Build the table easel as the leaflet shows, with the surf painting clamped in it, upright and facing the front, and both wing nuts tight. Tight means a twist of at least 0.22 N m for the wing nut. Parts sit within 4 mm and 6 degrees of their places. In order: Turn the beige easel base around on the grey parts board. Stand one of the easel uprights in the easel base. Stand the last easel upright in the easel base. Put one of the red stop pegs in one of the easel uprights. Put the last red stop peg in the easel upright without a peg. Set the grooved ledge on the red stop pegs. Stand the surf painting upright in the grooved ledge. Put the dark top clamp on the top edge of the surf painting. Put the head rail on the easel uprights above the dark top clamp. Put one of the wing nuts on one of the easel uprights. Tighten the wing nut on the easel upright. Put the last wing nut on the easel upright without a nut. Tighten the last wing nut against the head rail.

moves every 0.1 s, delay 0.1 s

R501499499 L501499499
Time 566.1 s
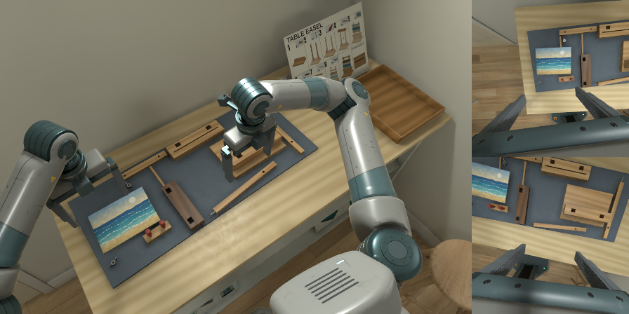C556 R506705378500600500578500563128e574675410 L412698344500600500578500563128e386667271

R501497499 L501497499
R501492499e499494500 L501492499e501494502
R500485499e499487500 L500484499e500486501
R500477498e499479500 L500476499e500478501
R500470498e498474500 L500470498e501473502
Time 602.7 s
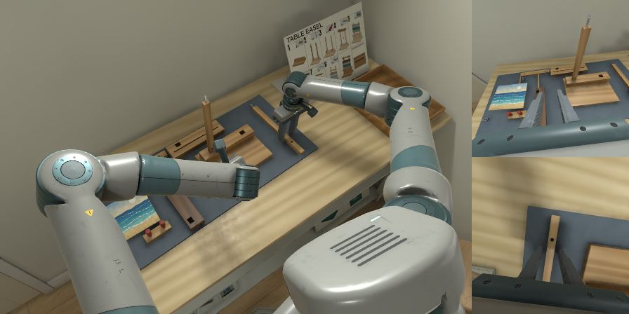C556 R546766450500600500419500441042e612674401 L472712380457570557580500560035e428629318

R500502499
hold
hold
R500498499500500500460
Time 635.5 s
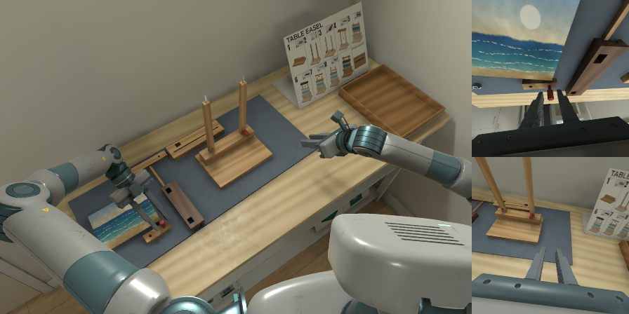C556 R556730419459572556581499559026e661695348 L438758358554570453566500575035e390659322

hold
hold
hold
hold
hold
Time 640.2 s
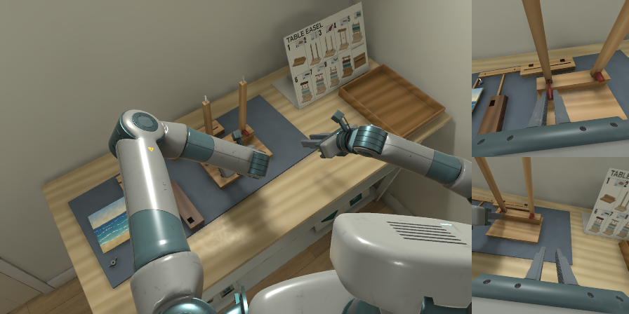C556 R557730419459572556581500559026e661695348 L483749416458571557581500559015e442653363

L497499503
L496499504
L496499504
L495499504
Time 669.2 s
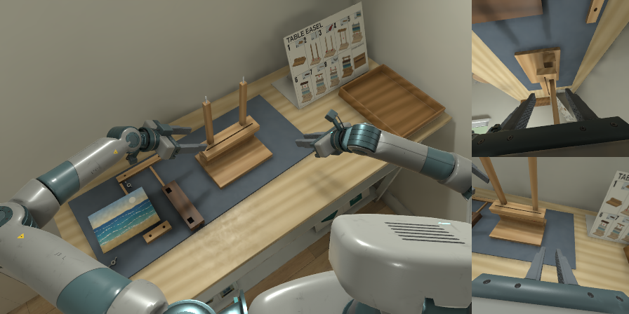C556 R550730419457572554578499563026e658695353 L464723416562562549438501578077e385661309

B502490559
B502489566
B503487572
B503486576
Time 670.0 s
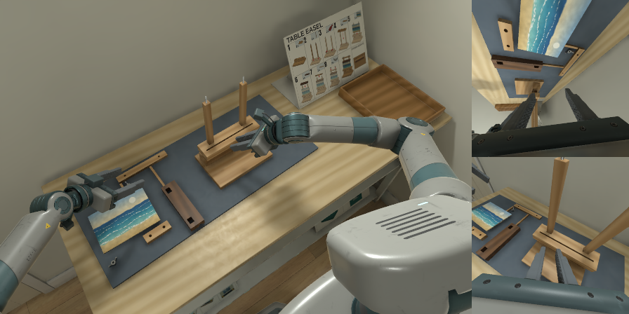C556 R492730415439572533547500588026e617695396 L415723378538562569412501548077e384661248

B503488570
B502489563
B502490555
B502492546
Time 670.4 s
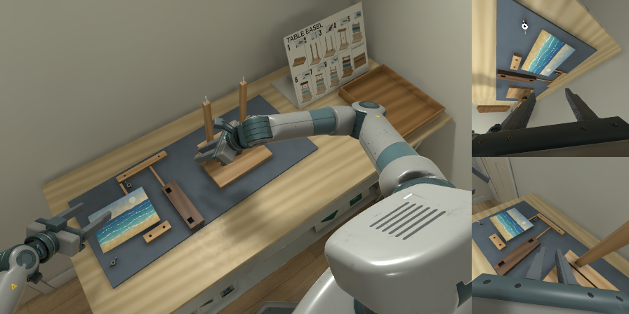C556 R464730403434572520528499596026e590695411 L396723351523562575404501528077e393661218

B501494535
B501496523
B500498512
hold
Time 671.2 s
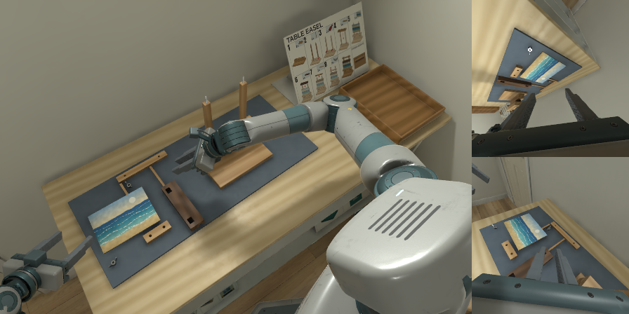C556 R450730394432572512516499599026e574695416 L389723334514562577401501517077e400661202

R493505495492504499500
R485510491483508498500
R478516487475511497500
R471521483467515496500
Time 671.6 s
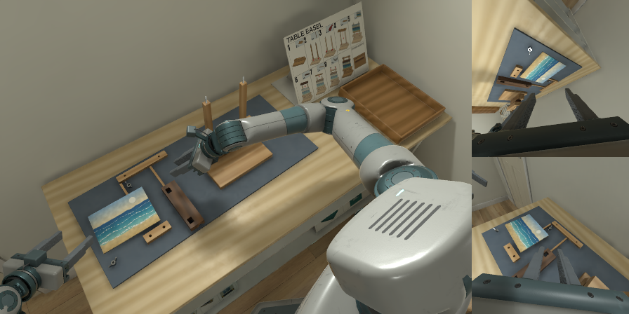C556 R448732393433574508521508597032e572696415 L389723334514562577401501517077e400661202

R467524480462517494500
R464524479460519492500
R464524479460520490500
R466524480463519489500
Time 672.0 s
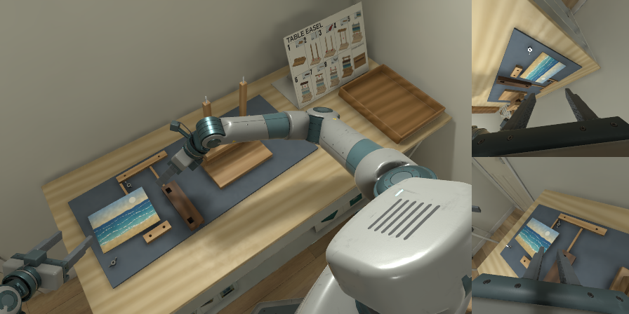C556 R436740386438578487541546579032e560703410 L388723334514562577401501517077e400661202

R471525482468516489500
R480525487477511492500
R489525492486507495500
R496521497
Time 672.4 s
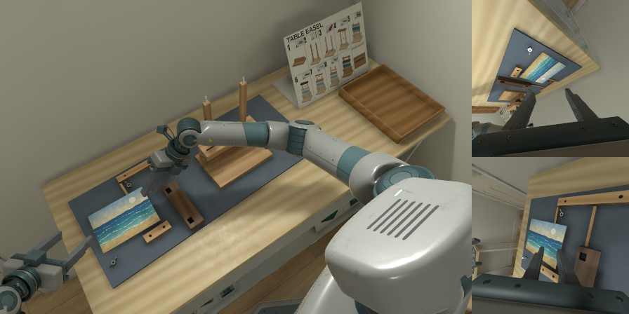C556 R425749380444576467561564546032e547708403 L388723334514562577401501517077e400661202

R499515499
hold
hold
hold
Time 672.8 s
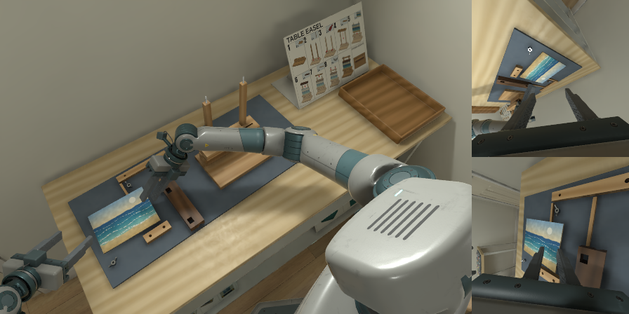C556 R424756379445575465564566540032e546711400 L388723334514562577401501517077e400661202

hold
R502499500
hold
hold
R501499500
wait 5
R500499499
hold
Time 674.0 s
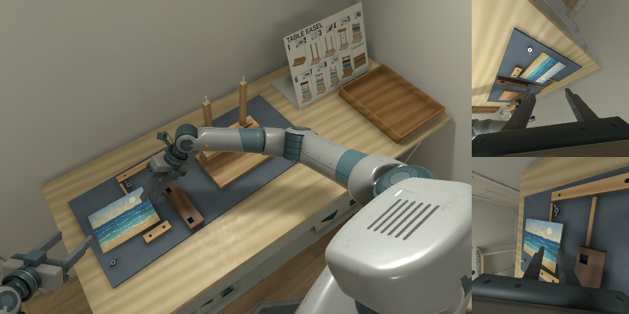C556 R424756379445576465564566541032e546711400 L388723334514562577401501517077e400661202

hold
hold
R502503500
R502507501
R501512501
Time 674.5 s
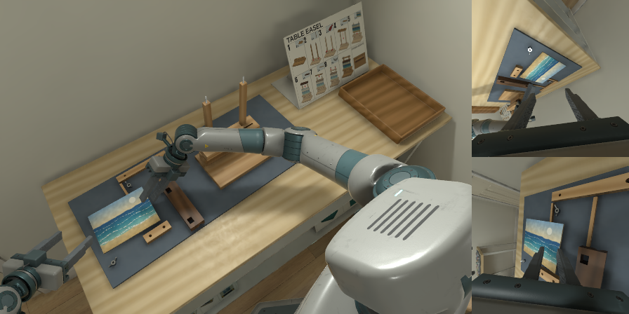C556 R423756379445576465564566541032e546711400 L388723334514562577401501517077e400661202

R501513501
R501513500
R501511500
R501508500
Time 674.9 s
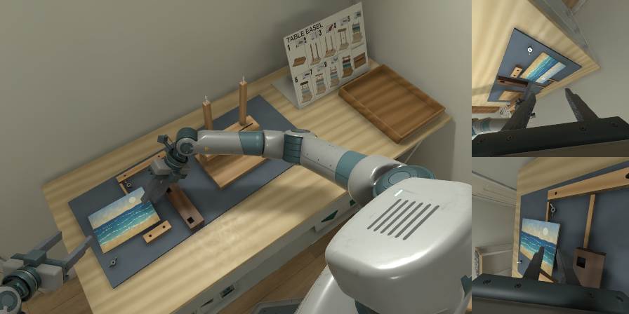C556 R423761379445575465564566540032e546712399 L388723334514562577401501517077e400661202

R501505500
hold
R501500499
R500499499
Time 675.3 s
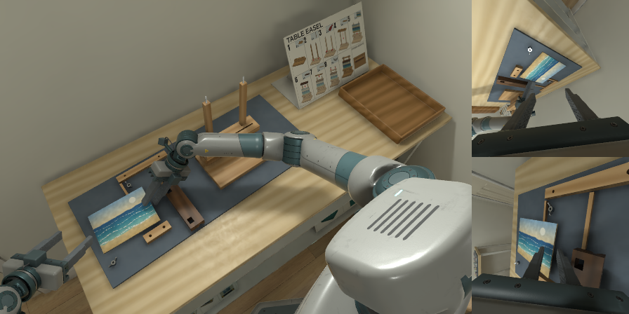C556 R423763379445575465564566541032e546713398 L388723334514562577401501517077e400661202

R498499498
R497499497
R496499497
R497499497
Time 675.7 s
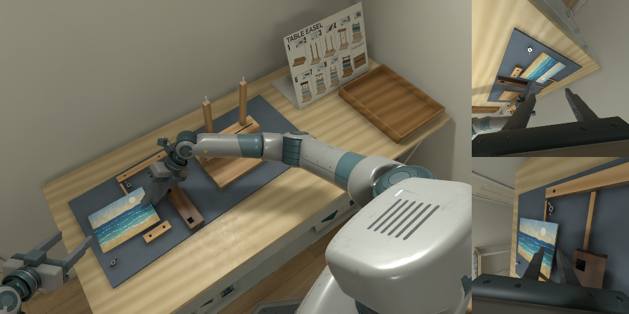C556 R422763379445575465564566541032e545713398 L388723334514562577401501517077e400661202

R497499498e493502495
R499499498
R499499498
R500496499
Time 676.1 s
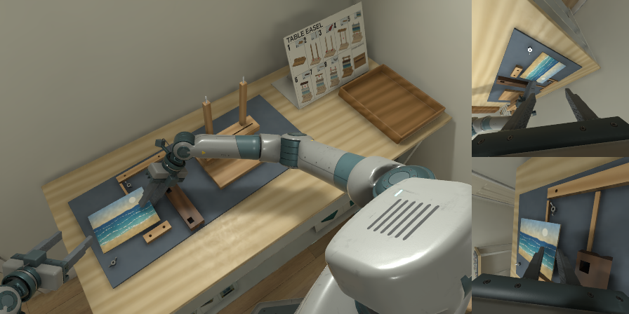C556 R421763378445576465564566541032e544714397 L388723334514562577401501517077e400661202

R500493499
R500487499
R499481499
R498476498500500499500
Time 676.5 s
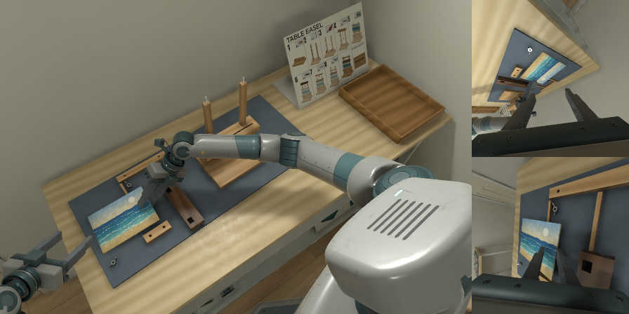C556 R420762378445576465564566540032e543713397 L388723334514562577401501517077e400661202

R496474497
R495473496501500499500
R494474495501500498500
R492474494502500498500
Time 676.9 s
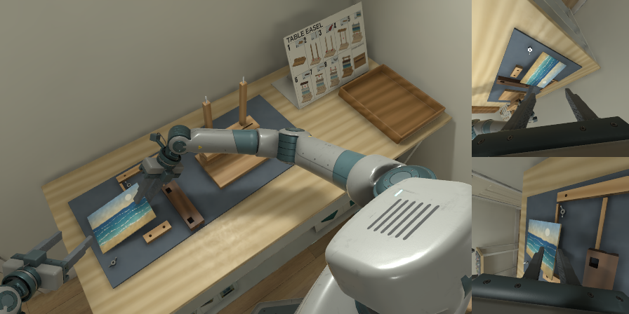C556 R419754377446576465565565541032e541709399 L388723334514562577401501517077e400661202

R492476494502500497500
R491476493502500497500
R491477493502500496500
R489477492503500495500
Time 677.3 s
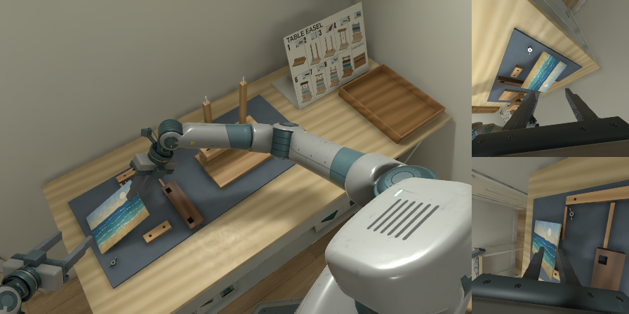C556 R416745375448579467567561542032e535704400 L388723334514562577401501517077e400661202

R489478492503500495500
R488479492504500495500
R488480491504500494500
R487480491504500494500
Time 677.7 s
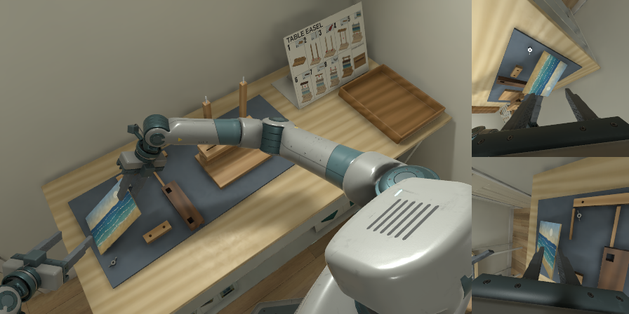C556 R411738372453583470570556544032e527698399 L388723334514562577401501517077e400661202

R486482490504500494500e467481486
R486483490504500494500
R485484489504500493500
R485485489505500493500
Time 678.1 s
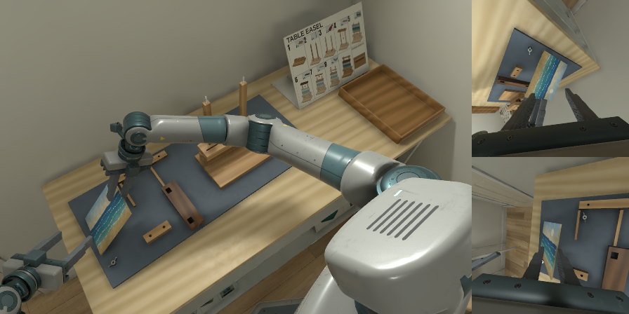C556 R406731368459588474574548547032e516690395 L388723334514562577401501517077e400661202

R484485489505500493500
R483488488504500494500
R483491488504500495500
R485495490503500496500
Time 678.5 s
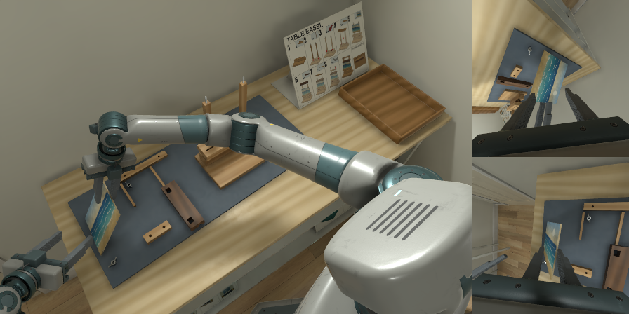C556 R400727365468592479578539549032e505682389 L388723334514562577401501517077e400661202

R489497493
R495498496
hold
hold
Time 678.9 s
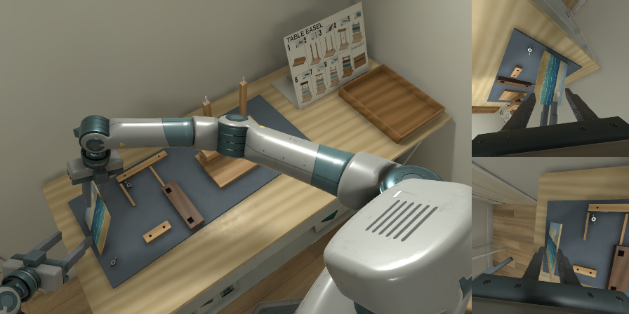C556 R395726361471594481579534550032e498677383 L388723334514562577401501517077e400661202

R502499500500500500468
hold
hold
hold
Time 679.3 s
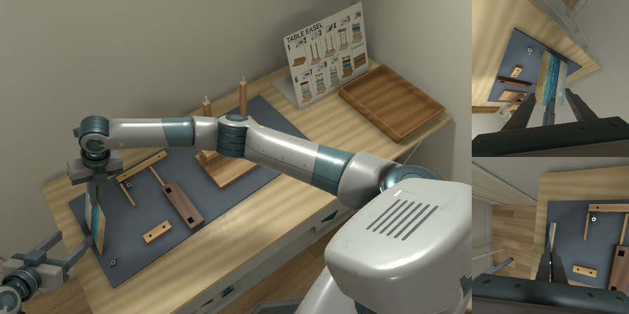C556 R395726361471594481579534550004e498677383 L388723334514562577401501517077e400661202

hold
hold
R503496501 L501497493
R504492501 L500495484
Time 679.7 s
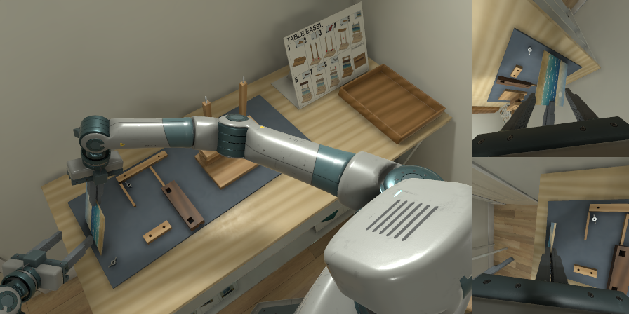C556 R395726361471594481579535550003e498677383 L388723334514562577401501517077e400661202

R506484502 L498491467
R509476502499502500500 L497487451
R518468502496508500500 L496483435
R527465502491515500500 L495482426
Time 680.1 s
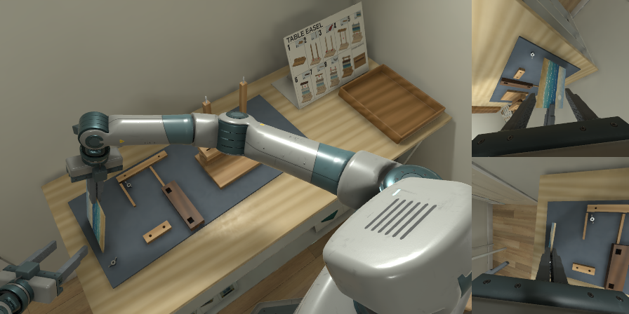C556 R396722362471594482580534550003e499675385 L387721325514562577401501517077e403660192

R536463499485524500500e528512526 L495482428
R543463499481531500500e536520528 L496483436
R547462497478535499500e538523526 L498487453
R549461497476536498500e538522523 L499491469
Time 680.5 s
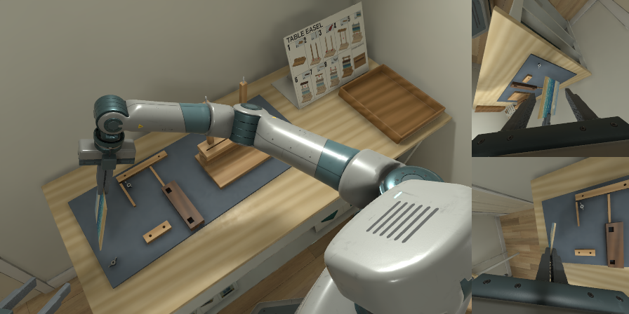C556 R407709362465591476589540522003e508678394 L385715299513562577401500517077e413657171

R549461496474536497500 L500496484
R549461497473535496500
R549462497472534495500
R550463499471533495500
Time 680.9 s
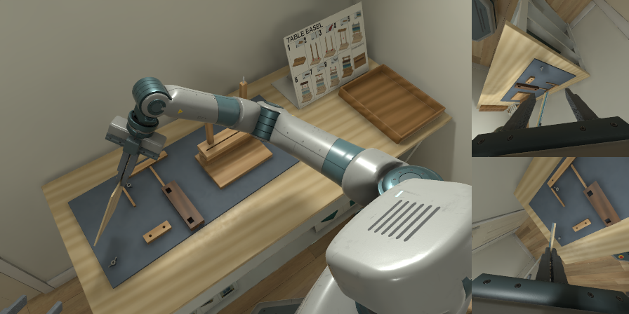C556 R424696361455583468588536470003e522686402 L384713291514562577401501517077e416655166

R550468503470532494500
R551474509470531493500
R551482517469530492500e547524510
R552489523467528491500e553527508
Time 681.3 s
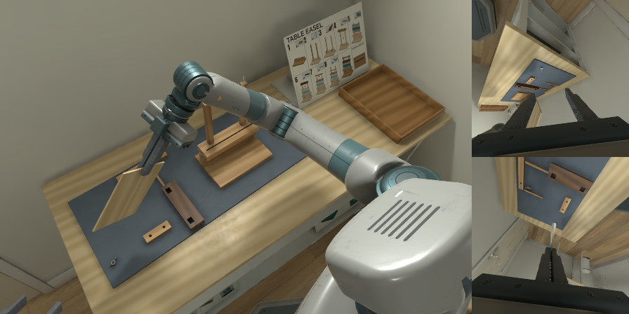C556 R441684362446574460569513429003e536692408 L384713291514562577401501517077e416655166

R552493528466527491500e559528506
R553495531466527490500e564525504 L501498500
R553496532466526490500
R553496532465525489500
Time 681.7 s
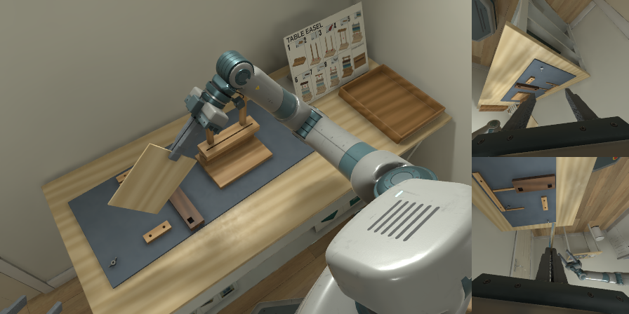C556 R459681371438563453541474412003e557701410 L384713291514562577401501517077e416655166

R552496531464523488500
R552496531464521487500
R552496532463520487500e562511491
R552496532462519487500e561509488
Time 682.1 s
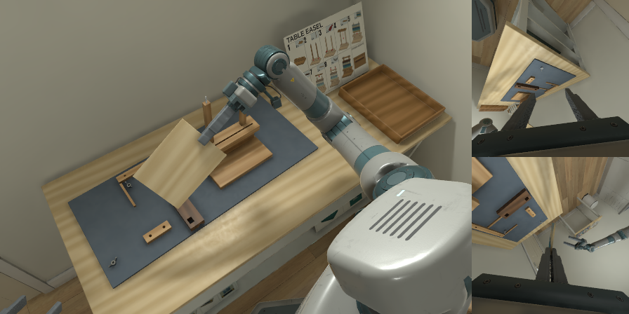C556 R477680382432551447510435425003e581707410 L384713291514562577401501517077e416655166

R550498533462518487500e558508485
R547503534462517486500e553506484
R540511536461515486500
R532519538461513485500
